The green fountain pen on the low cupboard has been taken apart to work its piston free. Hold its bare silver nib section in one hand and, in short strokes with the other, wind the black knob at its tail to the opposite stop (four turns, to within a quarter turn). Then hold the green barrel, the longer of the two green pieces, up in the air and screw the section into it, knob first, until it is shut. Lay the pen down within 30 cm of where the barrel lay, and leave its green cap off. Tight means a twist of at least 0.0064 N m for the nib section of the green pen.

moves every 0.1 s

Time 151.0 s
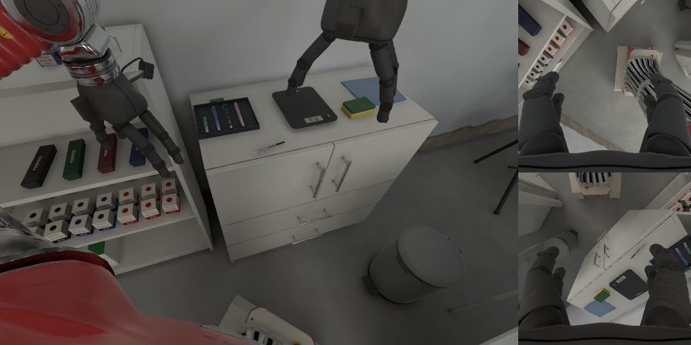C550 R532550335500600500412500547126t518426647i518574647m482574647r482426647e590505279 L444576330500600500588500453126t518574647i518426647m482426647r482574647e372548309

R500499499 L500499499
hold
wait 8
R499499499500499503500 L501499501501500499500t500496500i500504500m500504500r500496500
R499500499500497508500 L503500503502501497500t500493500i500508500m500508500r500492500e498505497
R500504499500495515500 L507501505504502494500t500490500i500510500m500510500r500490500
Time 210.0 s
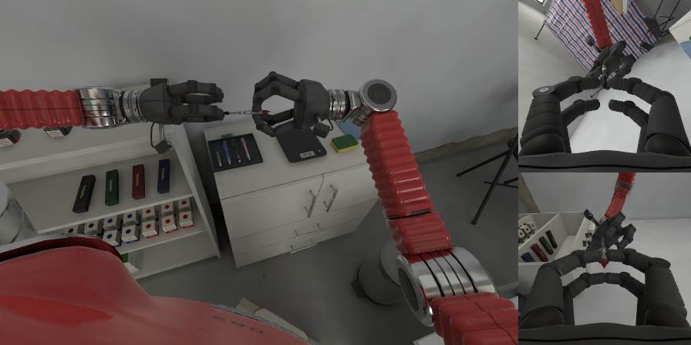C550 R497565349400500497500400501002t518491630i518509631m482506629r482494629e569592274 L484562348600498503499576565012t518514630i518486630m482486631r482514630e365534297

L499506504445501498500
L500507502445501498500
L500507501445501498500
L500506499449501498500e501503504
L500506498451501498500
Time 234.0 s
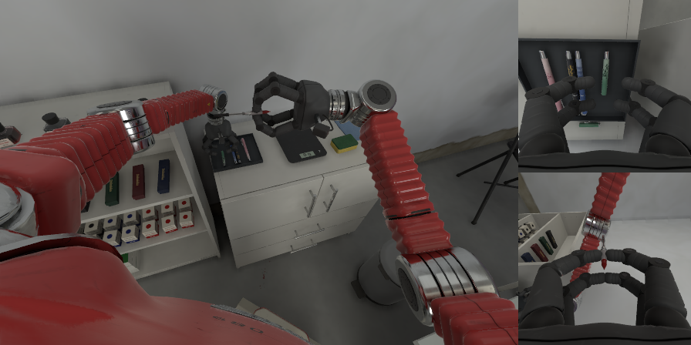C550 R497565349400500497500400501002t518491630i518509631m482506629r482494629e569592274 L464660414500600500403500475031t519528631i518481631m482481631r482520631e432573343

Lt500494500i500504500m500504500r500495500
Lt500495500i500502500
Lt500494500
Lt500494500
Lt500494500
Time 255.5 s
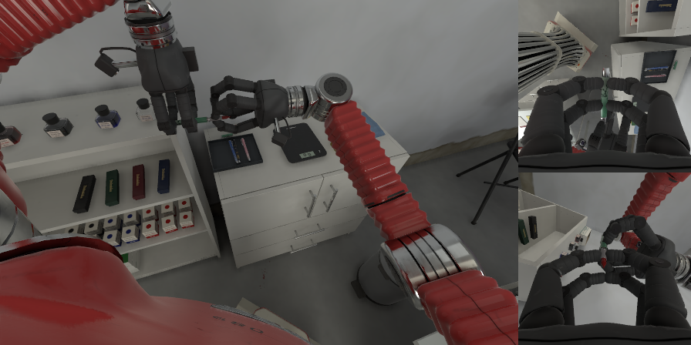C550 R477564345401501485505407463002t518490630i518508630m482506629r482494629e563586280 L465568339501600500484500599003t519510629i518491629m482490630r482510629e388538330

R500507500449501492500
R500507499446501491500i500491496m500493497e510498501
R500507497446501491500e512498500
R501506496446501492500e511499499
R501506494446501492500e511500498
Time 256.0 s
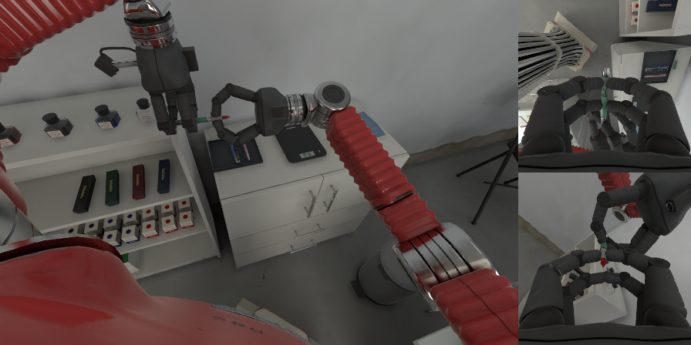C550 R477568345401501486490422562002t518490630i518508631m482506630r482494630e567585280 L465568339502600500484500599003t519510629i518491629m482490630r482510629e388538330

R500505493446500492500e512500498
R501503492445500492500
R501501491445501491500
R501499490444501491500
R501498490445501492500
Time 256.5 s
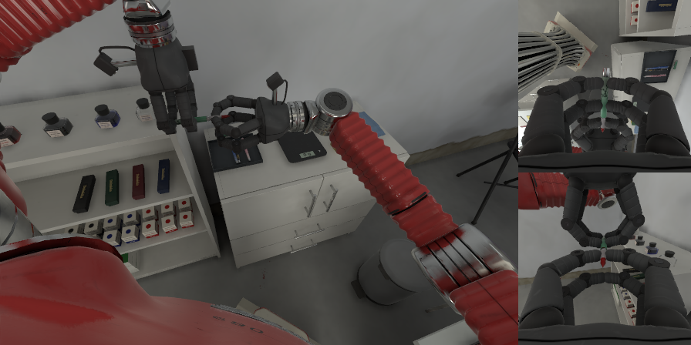C550 R478570340401502486486512598002t518490630i518508631m482506630r482494630e574584279 L465567339502600500484500599003t519510629i518491629m482490630r482510629e388537330

R501497491446501492500e517492500
R501495492446501492500e518488502
R501493492445501491500e517486503
R500492493445500492500e515486503
R500491495445501492500e514483505
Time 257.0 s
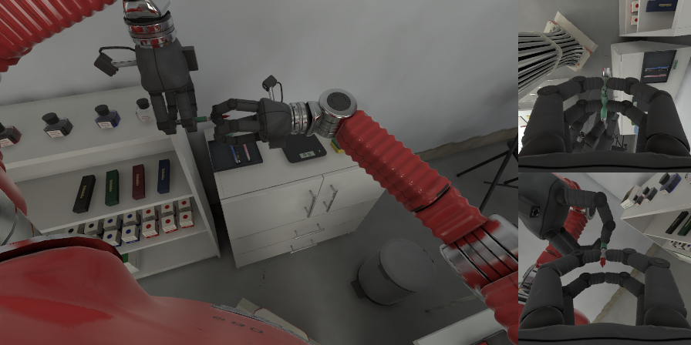C550 R478568337401502486494585553002t518490630i518508631m482506630r482494630e583579279 L465568339502600500484500599003t519510629i518491629m482490629r482510629e388537330

R500491496446501492500e513481505
R500490498448501492500 Lt500497499
R500491499455500493500 L500499499
R499494500469500495500e501494503
R499496500482500497500e498502500
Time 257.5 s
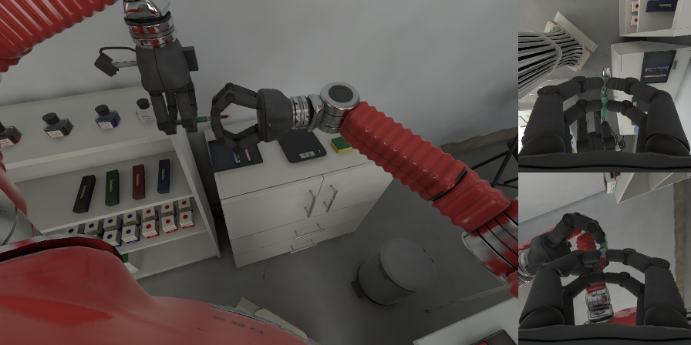C550 R478564337401502485506595470002t518490630i518508631m482506630r482494630e587571281 L465568339502600500484500599003t519510630i518491629m482490629r482510629e388537330

R500498499492500499500
R500498499
hold
hold
Rt500503498i500495497m500496498r500504498
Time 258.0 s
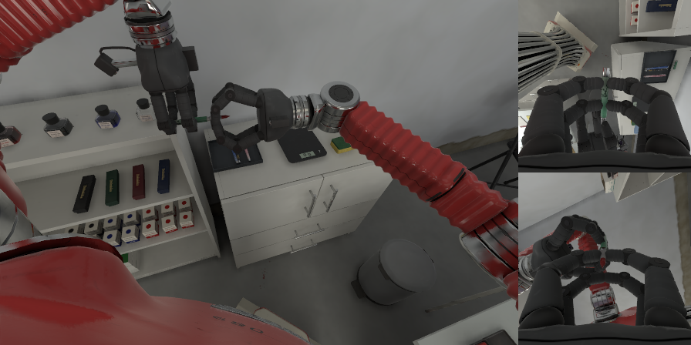C550 R478564337401502485507594466002t518490630i518508631m482506630r482494630e587572281 L465568339502600500484500599003t519510630i518491629m482490629r482510629e388537330

Rt500501500i500499500m500499500r500501500
Rt500499500i500501500m500501500r500499500e498505499
hold
Rt500499499i500501499m500501499r500499499
Rt500499500i500501500m500501500r500499500
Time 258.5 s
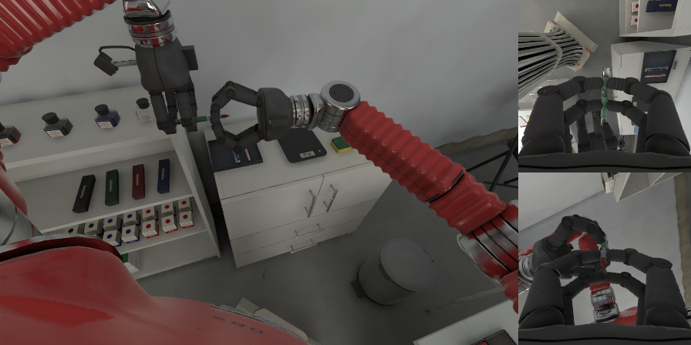C550 R478564337401502485507594467006t518488630i518510631m482507630r482492630e586573281 L465567339502600500484500599003t519510630i518491629m482490629r482510629e388537330

Rt500495500i500504500m500504500r500496500
Ri500506500m500507500r500494500
Rt500498500i500504500m500506501r500494501
hold
Rt500501500
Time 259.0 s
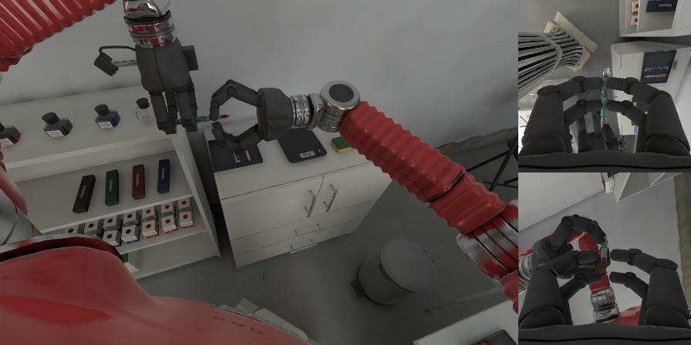C550 R478564337401502485507594467014t518484631i518515631m482514631r482486631e586573281 L465568339502600500484500599003t519510630i518491629m482490629r482510629e388537330

Rm500501500r500499500
R499499499503500500500
R499500499510500502500e495509497
R499502498521500504500
R499505499535500506500
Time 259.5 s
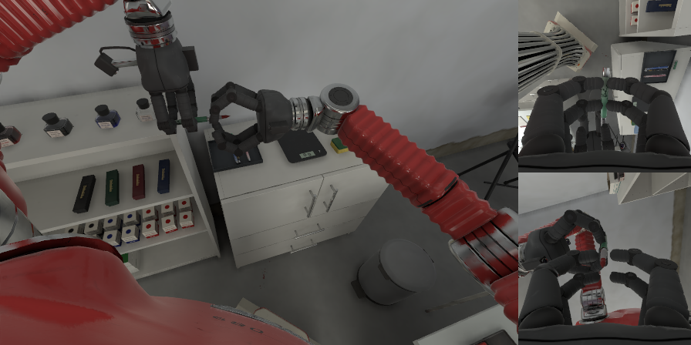C550 R478565336401501485503599487014t518485631i518515631m482515630r482485631e585576280 L465568339502600500484500599003t519510630i518491629m482490629r482510629e388537330

R499506500546500507500
R500507501552499508500
R500506502553499508500
R499506504555499508500
R498505506555500508500e486509498
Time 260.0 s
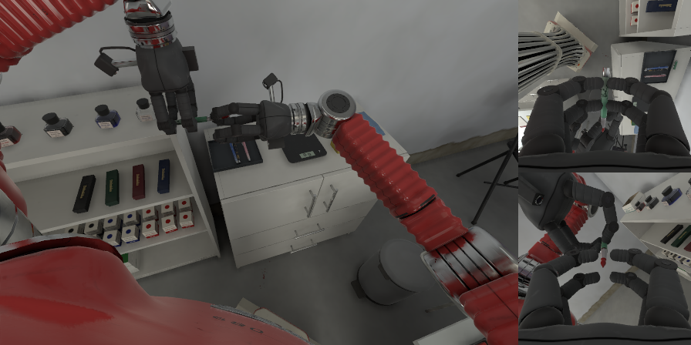C550 R478569338401502485490568573014t518485631i518515631m482515630r482485631e578584277 L465568339501600500484500599003t519510630i518491629m482490629r482510629e388537330

R498503506556499509500e485507500
R499502507553499508500e488503501
R498500507550499508500e489501502
R498499507549499508500e489500502
R498498507552499508500
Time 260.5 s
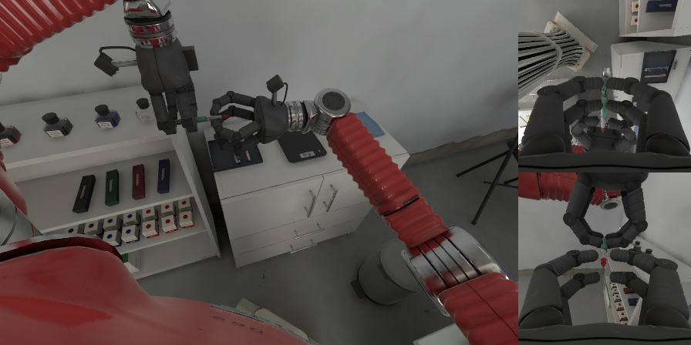C550 R477570342401501485485481597014t518485631i518515631m482515630r482485631e571586278 L465568339501600500484500599003t519510630i518491629m482490629r482510629e388537330

R499496507553500508500
R498494506555499508500
R498493505555499508500
R498491504555499508500
R499491502554499508500e494498502
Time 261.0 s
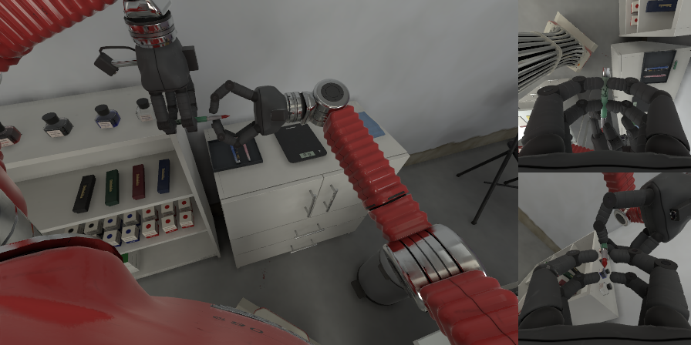C550 R477567345401502485493407536014t518485631i518515631m482515630r482485631e564586280 L465568339501600500484500599003t519510630i518491629m482490629r482510629e388537330

R500490501555499509500e495499501
R500490499555499509500e495500500
R500490498552500508500
R499491497547500507500
R500494497536499505500
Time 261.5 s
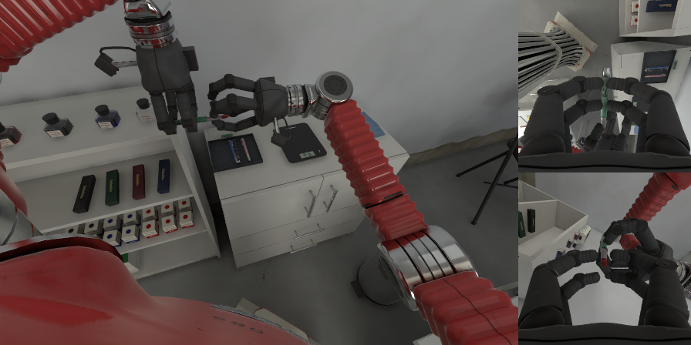C550 R477563345401502485505411455014t518485631i518515631m482515630r482485631e561586280 L465568339502600500484500599003t519510630i518491629m482490629r482510629e388537330

R500496497523499504500
R500497498510500502500
hold
R500499499
hold
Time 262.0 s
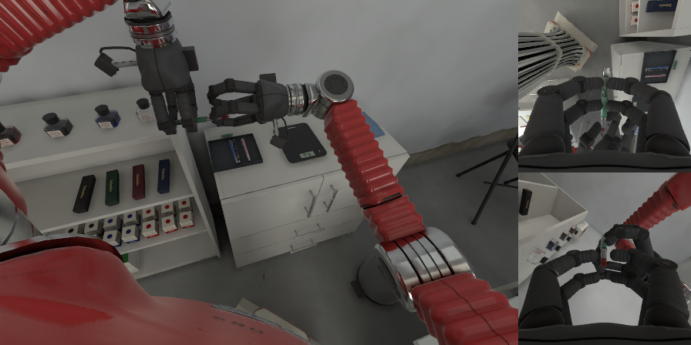C550 R477563344401502485508423437014t518485631i518515631m482515630r482485631e560587279 L465568339502600500484500599003t519510630i518491629m482490629r482510629e388537330

hold
Rt500501500i500499500
Rt500504500i500496500m500496500r500504500
Rt500505500i500495500m500495500r500505500
Rt500505500i500495500m500495500r500505500
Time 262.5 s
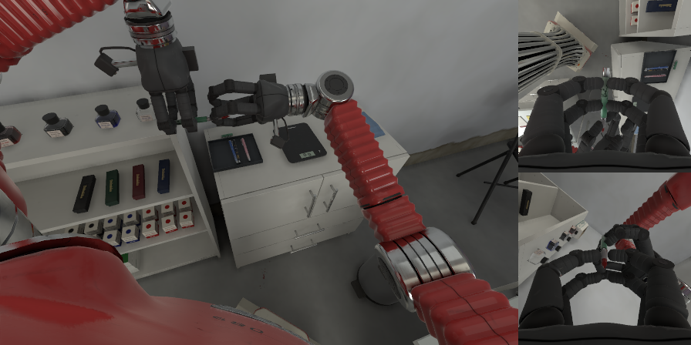C550 R477563344401502485508422437006t518489631i518511631m482511631r482489631e560587279 L465568339502600500484500599003t519510630i518491629m482490629r482510629e388537330

Rt500504500i500495500m500495500r500505500
Rt500498500i500499500m500495500r500505500
R500499499499500500500m500495500r500505500
R499499500493500499500t500502499i500496498m500499499r500502499
R499501501485500497500t500505497i500493496m500496496r500504496
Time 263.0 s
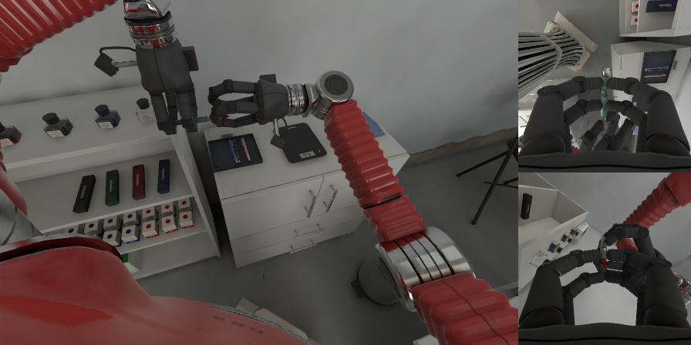C550 R477563345401502485507418443004t518489631i518509631m482507631r482493631e560587279 L465568339501600500484500599003t519510630i518491629m482490629r482510629e388537330

R499503502471501495500t500507496i500490494m500493494r500507494 Lt500496498r500492496
R500505502458501494500i500491495m500494496
R500506501450501493500t500506497m500494497r500506497e508498501
R500507500447501492500
R501507498446501491500
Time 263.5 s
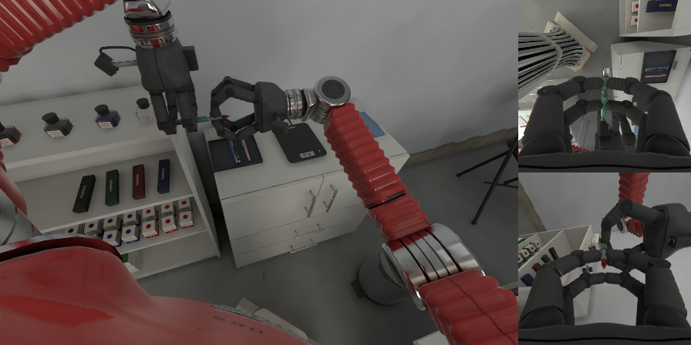C550 R477566345401501485496402520002t518490630i518509631m482506629r482494629e563586280 L465568339501600500484500599003t519510630i518491629m482490629r482510630e388537330

R501507497446501491500
R500506495445501492500
R501505493445501492500
R501504492445500492500e514499498
R501503491444500491500
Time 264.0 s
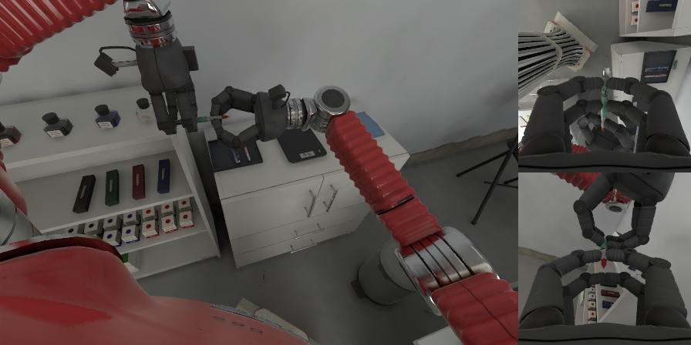C550 R477570343401501485486465592002t518490630i518509631m482506629r482494629e568586279 L465568339502600500484500599003t519510630i518491629m482490630r482510630e388537330

R501501491446501492500
R501499491446501492500
R501497491446501492500
R501495491444501491500e518492500
R501494492445500491500e517490501
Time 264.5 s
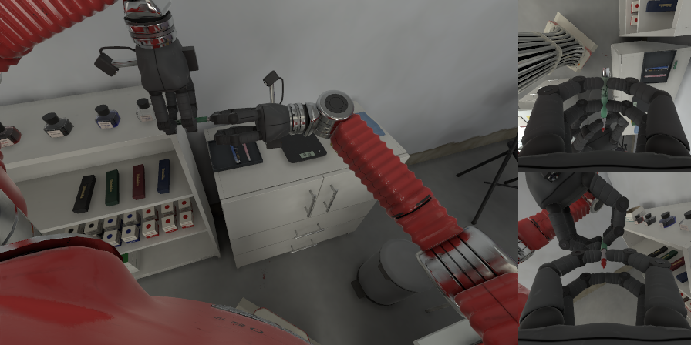C550 R478569338401502486490560580002t518490630i518509631m482506629r482494629e576585278 L465568339502600500484500599003t519510630i518491629m482490630r482510630e388538330

R501493493445500492500e517488503
R500492494445501492500
R500490495446501492500
R500490497449501492500
R500491499451501492500
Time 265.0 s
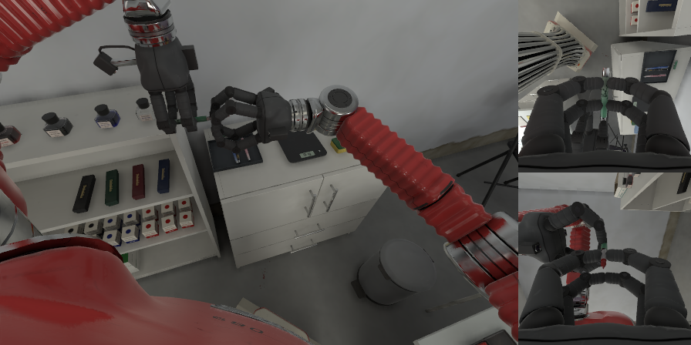C550 R478565336401502486502600497002t518490630i518509631m482506629r482494629e584578280 L465567339502600500484500599003t519510630i518491629m482490630r482510630e388537330

R500493500462500494500
R500495500476500497500
R500497499489500499500
hold
hold
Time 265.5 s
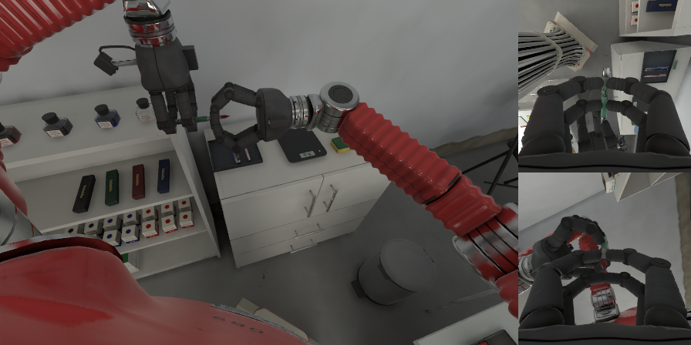C550 R478564337401501485506594466002t518490630i518509631m482506629r482494629e585574281 L465567339502600500484500599003t519510630i518491629m482490630r482510630e388537330

hold
Rt500503498i500495497m500497498r500503498
Rt500500499i500499500m500499500r500501500
Rt500499500i500501500m500501500r500499500
hold
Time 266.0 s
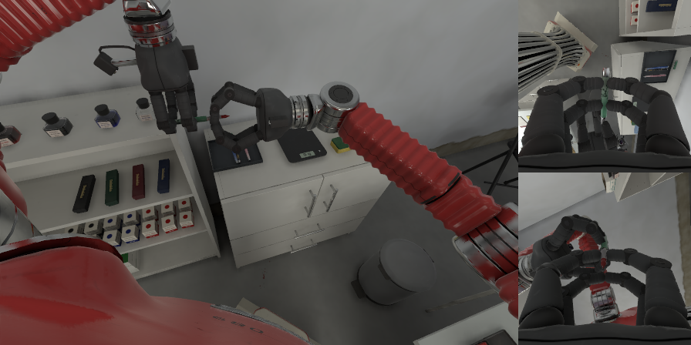C550 R478564337401501485506594467005t518489631i518510631m482507630r482493630e586574281 L465567339502600500484500599003t519510630i518491629m482490630r482510630e388537330

Rt500499500i500501500m500501500r500499500
Rt500499500i500501500m500501500r500499500
Rt500495500i500505500m500505500r500495500
Rt500496500i500505499m500506500r500493500
Rt500498500i500503500
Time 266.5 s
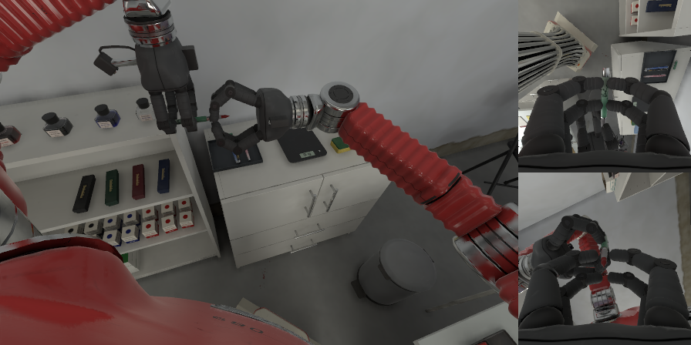C550 R478564337401501485506594467014t518484631i518515631m482512630r482488630e586574281 L465567339502600500484500599003t519510630i518491629m482490630r482510630e388537330

Ri500501500m500503501r500496501
Rm500502501
hold
R499499499503500500500
R499500499510500501500
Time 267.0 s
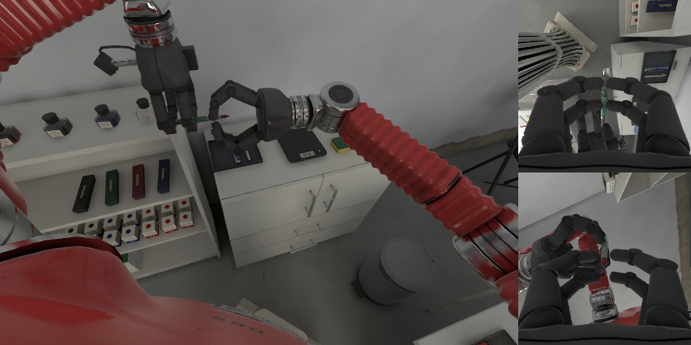C550 R478564337401501485506595468014t518485631i518515631m482515631r482485631e586574281 L465567339501600500484500599003t519510630i518491629m482490630r482510630e388537330

R500502498522500503500
R500504498536500505500
R500506500547500507500
R499507501552499508500
R499507503554499508500
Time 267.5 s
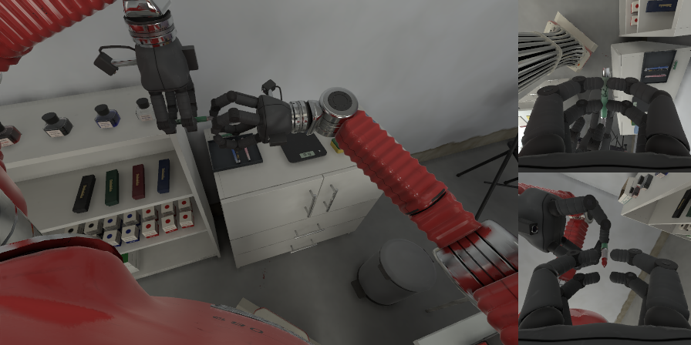C550 R478567337401502486495591542014t518485631i518515631m482515631r482485631e581581278 L465567339501600500484500599003t519510630i518491629m482490630r482510630e388537330

R499506504555499508500e484512497
R499505506555499508500e485509498
R498503506556499509500e484508499
R498502507556499509500
R498500508555499508500
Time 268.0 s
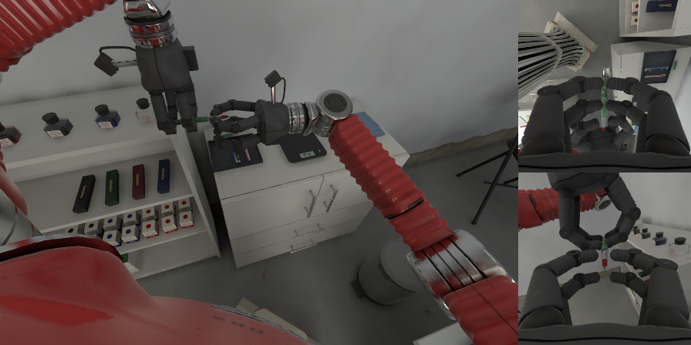C550 R477570340401501486486523596014t518485631i518515631m482515631r482485631e573587277 L465568339501600500484500599003t519510630i518491629m482490630r482510630e388537330

R498499508555499508500
R498497507556499509500
R498494506555499509500
R499493506555500508500e490498503
R499492505555500508500e493496504
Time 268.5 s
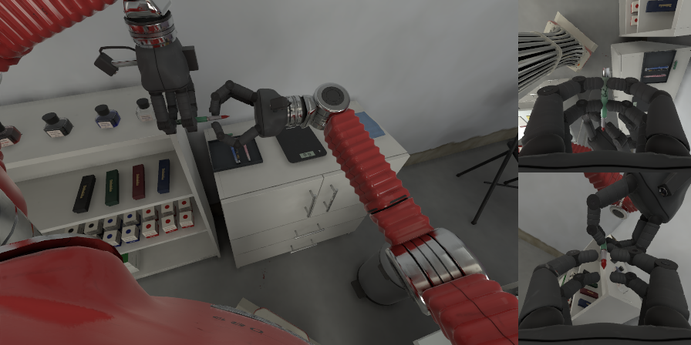C550 R477568344401501486490424564014t518485631i518515631m482515631r482485631e565587279 L465568339502600500484500599003t519510630i518491629m482490630r482510630e388537330

R499492504555499508500
R499491502555499508500
R499490500555499509500
R499490498554499508500
R500490497552499508500e500499501 Li500507496m500509495r500491495
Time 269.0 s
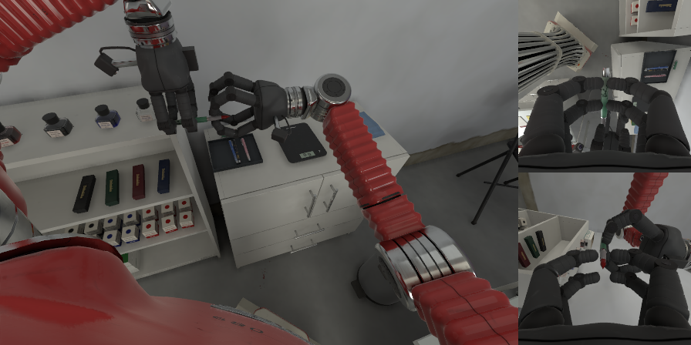C550 R476564345401502485503404472014t518485631i518515631m482515631r482485631e560587280 L465568339501600500484500599003t519510630i518491629m482490630r482510630e388537330

R500492497544499507500e508496502
R501494498531500505500
R500497498517500502500
R499498498507500501500
hold
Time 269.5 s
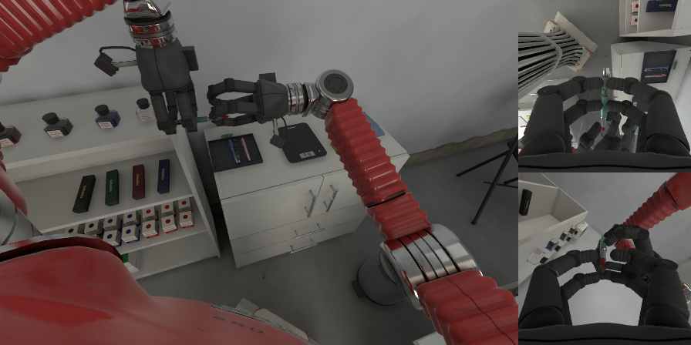C550 R477562344401502485508423437014t518485631i518515631m482515631r482485631e562586280 L465568339502600500484500599003t519510630i518491629m482490630r482510630e388537330

R500499499
hold
Rt500504500i500496500m500497500r500503500
R500499499t500506500i500495500m500495500r500505500
Ri500494500m500495500r500505500
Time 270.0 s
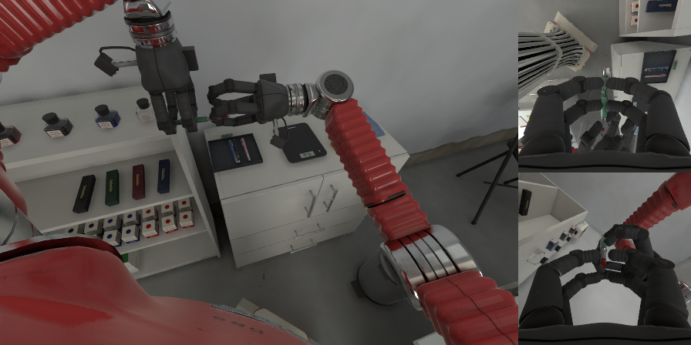C550 R477562344401502485508422437007t518489631i518512631m482511631r482488631e562586280 L465568339502600500484500599003t519510630i518491630m482490630r482510630e388537330

Rt500499500i500494500m500495500r500505500
Ri500494500m500495500r500505500
Ri500500499m500495500r500505500
R500500500497500499500t500502499i500498498m500499499r500501499
R500501501490500498500t500505498i500495497m500497497r500503497
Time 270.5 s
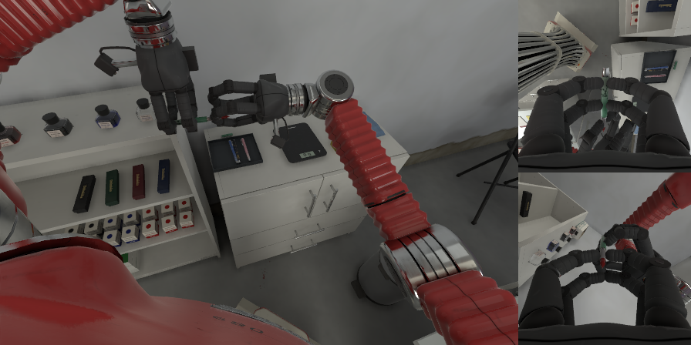C550 R477563344401502485508420440005t518488631i518509631m482507631r482493631e562586280 L465568339501600500484500599003t519510630i518491630m482490630r482510630e388537330

R500502501478501496500t500506497i500491495m500494495r500506495
R499504502463501494500t500505497i500491495
R500506501453501493500t500506497i500490495m500493497r500507497
R500507501447501492500e508497501
R500507499446501492500e510497500
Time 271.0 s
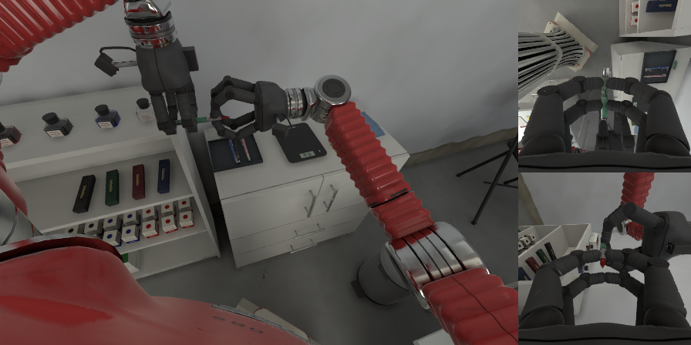C550 R477565345401502485498400501002t518489631i518508631m482506630r482494630e564585280 L465568339501600500484500599003t519510630i518491630m482490630r482510630e388537330

R500507497446501492500e510499499
R500507495446501492500
R501506494445500491500
R501504493445500491500
R501503492445501492500e515499498
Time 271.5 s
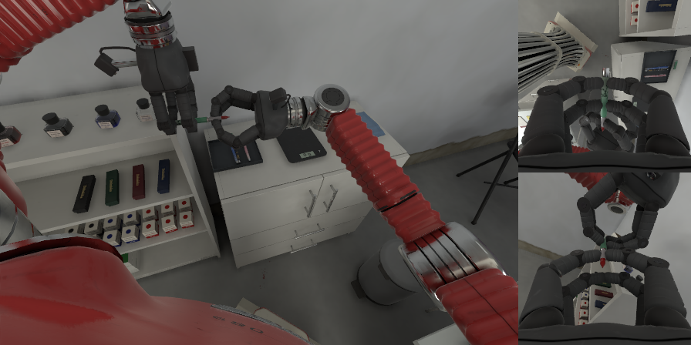C550 R477570343401502485486456589002t518489631i518508631m482506630r482494630e569585279 L465568339501600500484500599003t519510630i518491630m482490630r482510630e388537330

R501502491446501492500
R501500490446501492500
R501498490445501491500
R501496490446501492500
R501494491446501492500e517490501
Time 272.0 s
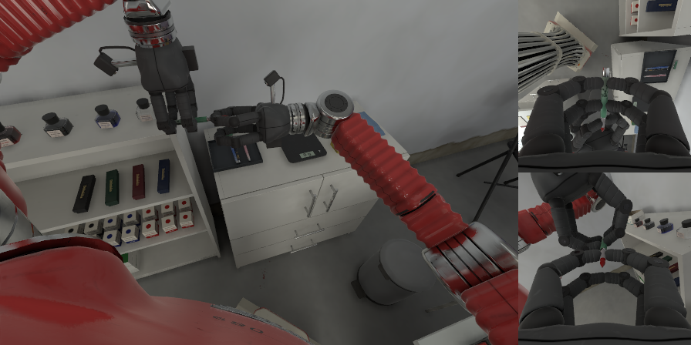C550 R478569339401501486489551585002t518489631i518508631m482506630r482494630e578583278 L465568339502600500484500599003t519510630i518491630m482490630r482510630e388537330

R501494492446500492500e518485503
R500492494445500491500
R500491495446501492500
R500490496447501492500
R500490498448501492500
